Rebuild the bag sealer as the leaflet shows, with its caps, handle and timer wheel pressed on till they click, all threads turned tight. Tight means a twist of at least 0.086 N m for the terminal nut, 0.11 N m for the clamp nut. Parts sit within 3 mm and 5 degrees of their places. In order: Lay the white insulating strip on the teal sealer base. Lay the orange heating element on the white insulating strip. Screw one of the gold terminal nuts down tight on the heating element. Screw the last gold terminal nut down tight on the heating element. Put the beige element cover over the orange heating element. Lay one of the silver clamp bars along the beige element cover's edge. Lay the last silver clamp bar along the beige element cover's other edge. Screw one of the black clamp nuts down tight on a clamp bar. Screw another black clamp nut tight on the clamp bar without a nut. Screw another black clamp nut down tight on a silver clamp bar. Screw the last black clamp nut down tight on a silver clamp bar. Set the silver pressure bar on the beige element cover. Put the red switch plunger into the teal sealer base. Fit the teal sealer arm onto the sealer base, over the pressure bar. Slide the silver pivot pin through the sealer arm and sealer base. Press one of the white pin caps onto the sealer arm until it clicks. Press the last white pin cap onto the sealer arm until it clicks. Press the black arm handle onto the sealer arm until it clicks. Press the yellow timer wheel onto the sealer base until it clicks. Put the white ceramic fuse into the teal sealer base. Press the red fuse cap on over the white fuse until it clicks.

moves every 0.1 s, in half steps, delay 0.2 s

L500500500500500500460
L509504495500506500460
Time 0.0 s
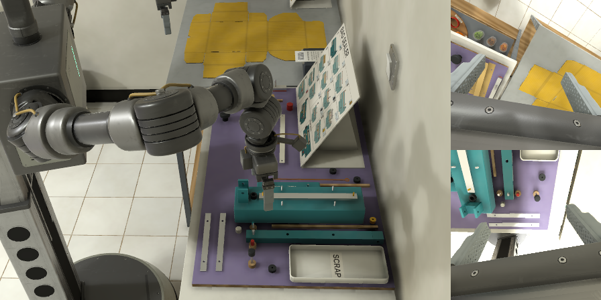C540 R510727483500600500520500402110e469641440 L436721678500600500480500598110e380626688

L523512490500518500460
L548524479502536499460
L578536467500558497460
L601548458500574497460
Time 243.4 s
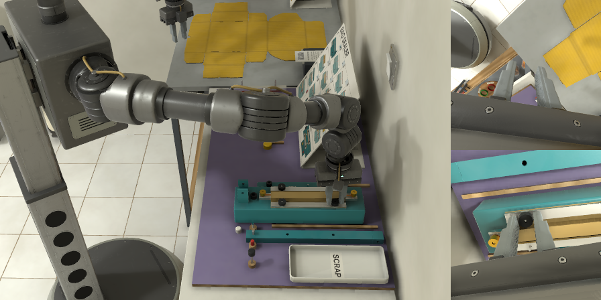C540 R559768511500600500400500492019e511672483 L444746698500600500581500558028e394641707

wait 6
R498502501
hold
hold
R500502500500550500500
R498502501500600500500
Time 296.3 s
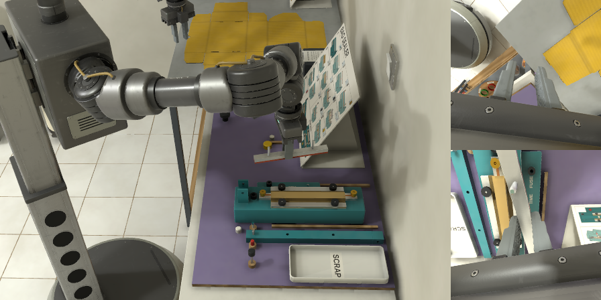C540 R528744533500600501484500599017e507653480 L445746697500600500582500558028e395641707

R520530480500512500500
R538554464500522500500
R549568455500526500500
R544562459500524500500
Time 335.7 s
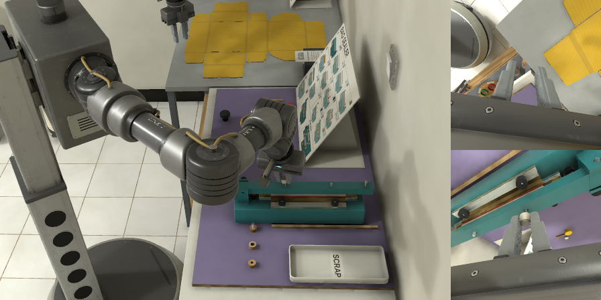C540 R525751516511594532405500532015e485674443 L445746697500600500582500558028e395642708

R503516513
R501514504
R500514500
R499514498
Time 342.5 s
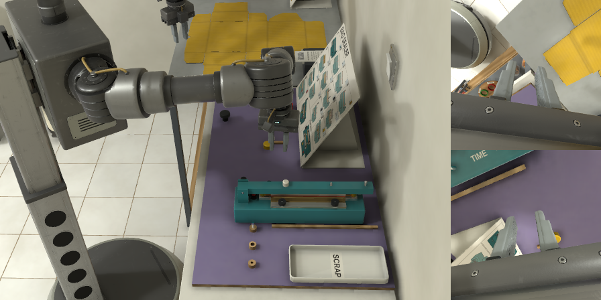C540 R524764564500600499402500518028e515668507 L445746697500600500582500558028e395642707

R492536626500488500500
R494532616502488499500
R495524586502492499500
R498516552502496499500
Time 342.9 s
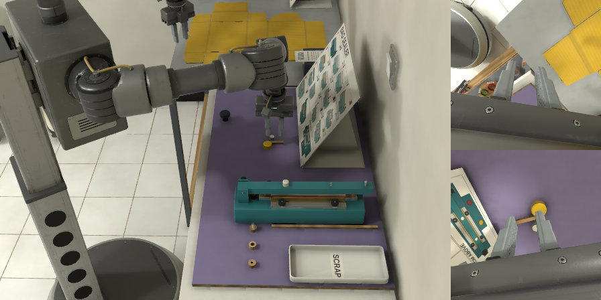C540 R523771591500600499400500509028e513675534 L445746697500600500582500558028e394642707

R500506524
R501502507502498499500
hold
R502500499500500500500
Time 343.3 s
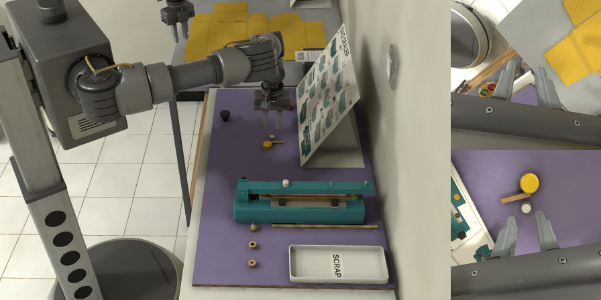C540 R522774601500600500400500506028e509678547 L445746697500600500582500558028e394642707

hold
hold
R499516498
R499532498
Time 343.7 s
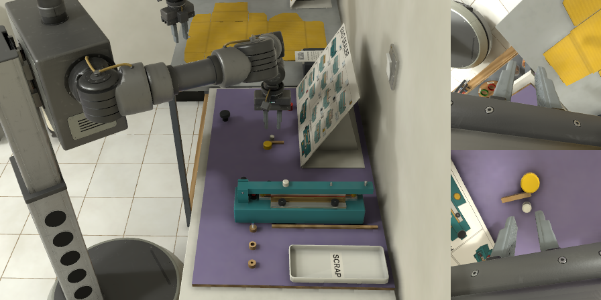C540 R522774601500600500400500506028e509678547 L445746697500600500582500558028e394642707

R499544498
R500544500
R499538498
R499524498
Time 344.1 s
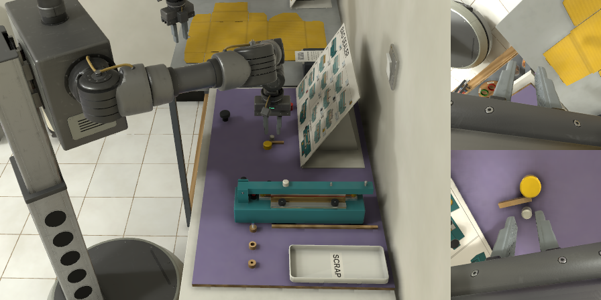C540 R522781601500600500400500506028e509682548 L445746697500600500582500558028e394642707

R499512498
hold
hold
R501498502500500500472
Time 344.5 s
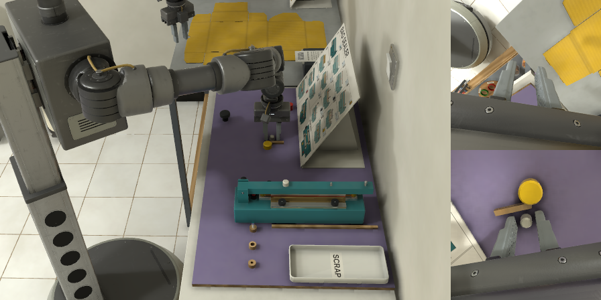C540 R522786600500600500400500506028e508686549 L445746697500600500582500558028e394642707

hold
hold
hold
hold
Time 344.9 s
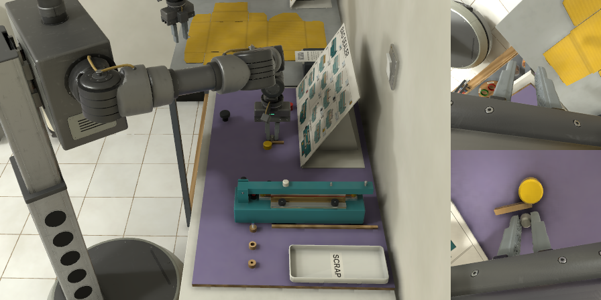C540 R522785601500600500400500506015e508686549 L445746697500600500582500558028e394642707

hold
R499484498
R502466493500502500500
R515452466500510500500
R526450432500518500500
R541452404500524500500
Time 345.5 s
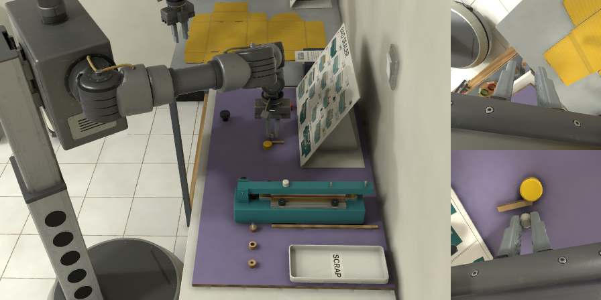C540 R522781600500600500400500507015e508684548 L445746697500600500582500558028e394642707

R546458389500528503500
R550462383500532503500e521468392
R548462384500532500500e512466395
R547460386499532498500
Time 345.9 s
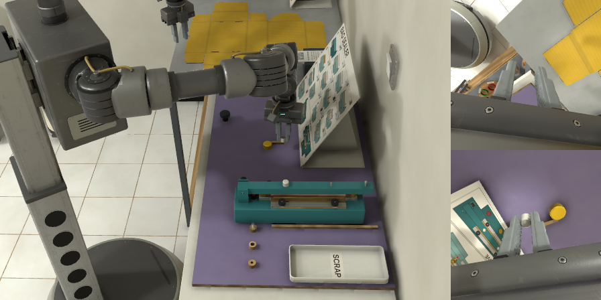C540 R531772580500600500403500525015e514677530 L445746697500600500582500558028e394642707

R547460386498532501500
R548460384498532501500
R550460383500530500500
R549460386500530500500
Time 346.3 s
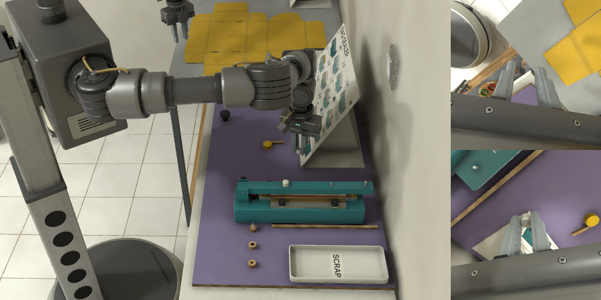C540 R540763556500600500411500546015e515671508 L445746697500600500582500558028e395642707

R548460384500532500500e484470429
R546462391499530498500e484466445
R543466400499528498500e486474456
R531476426500520500500
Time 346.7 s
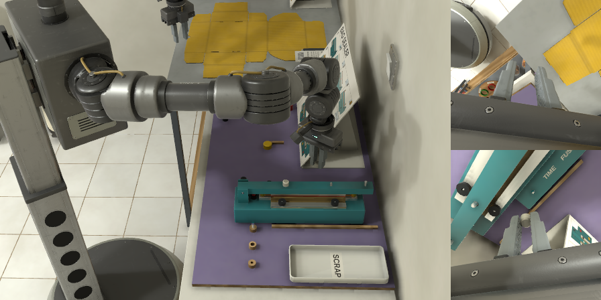C540 R551755532500600501424499565015e513666491 L445746697500600500582500558028e395642707

R520484453500512500500
R512492477497506500500
hold
hold
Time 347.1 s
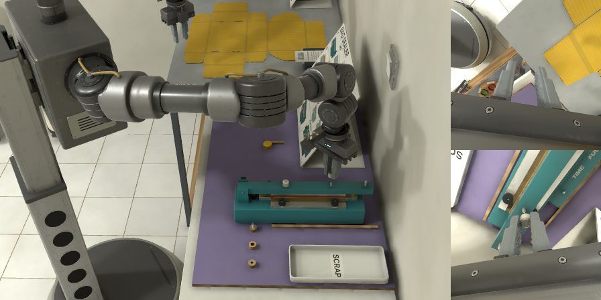C540 R557751518500600501433500574015e510663483 L445746697500600500582500558028e395642708

R498500501
hold
R499506498
R498520501
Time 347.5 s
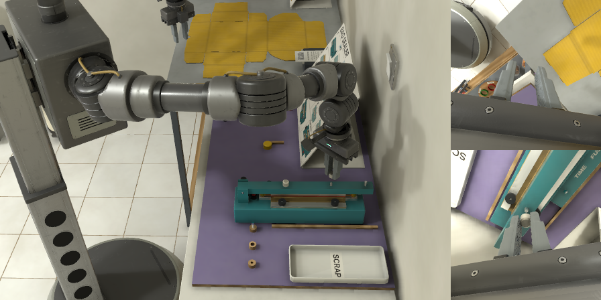C540 R557750518500600499433500574015e510662484 L445746697500600500582500558028e395641708

R500526503
R500524503
R500518500
R499516498
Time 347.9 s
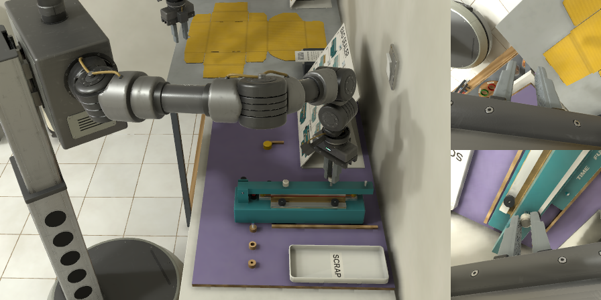C540 R557754518500600499433500574015e511664484 L445746697500600500582500558028e395641708

R500514500
R500514500
R498514501
R498514501
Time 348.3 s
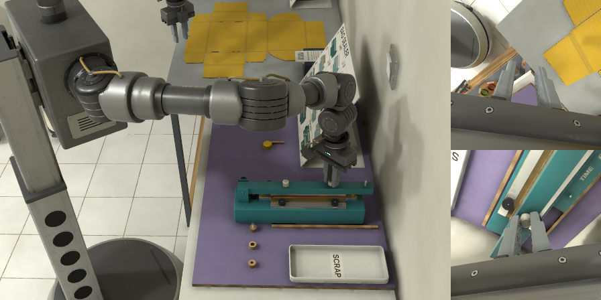C540 R557758518500600500433500574015e511666484 L445746697500600500582500558028e395641708

R498516501501500502500
R500518500
hold
hold
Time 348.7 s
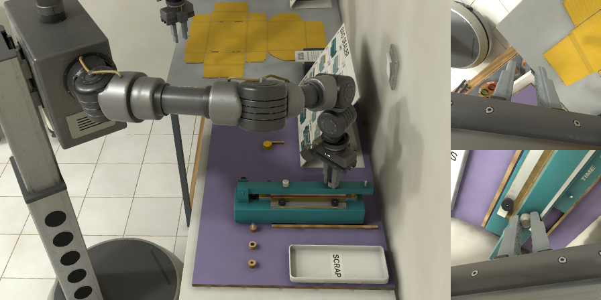C540 R557759518500600500433500574015e511667485 L444746697500600500582500558028e395641708

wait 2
R500516500
R500512500
R500506500
R500500500
R498494501
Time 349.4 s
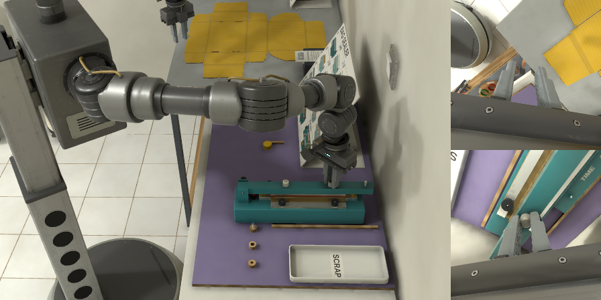C540 R557759518500600500433500574015e511667485 L445746697500600500582500558028e395642708

R498492501
hold
hold
hold
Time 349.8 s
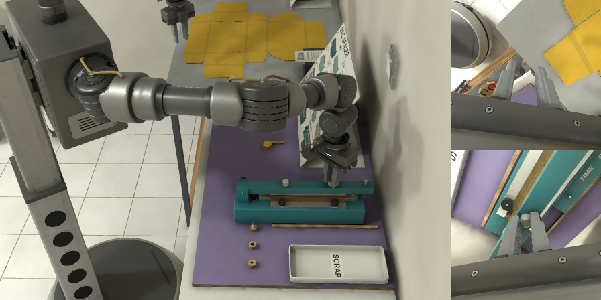C540 R557758518500600500433500574015e511667484 L445746697500600500582500558028e395642708

hold
R500502500
R500504500
R500504500
R500500500500500500510
